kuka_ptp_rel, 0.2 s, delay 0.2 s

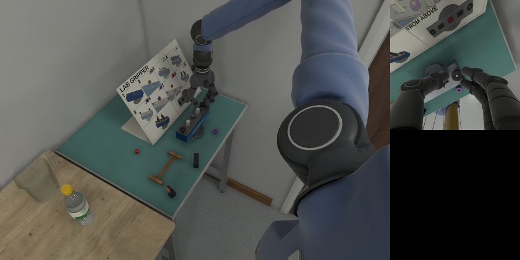R joints 56 111 -97 99 -50 5 -123, 229 -917 117, -1 0 -100, -93 -37 1, 25, tips 0 -25 177, 15 23 178, -15 24 178. Torso joints 915. Base. Camera 313 60 1071, -4 -65 -76, -100 5 0

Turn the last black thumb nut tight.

PTP_REL {A1 0.01, A2 -0.02, A3 -0.01, A4 -0.05, A5 -0.01, A6 0.03, A7 -0.02}
GRIP(26.1)
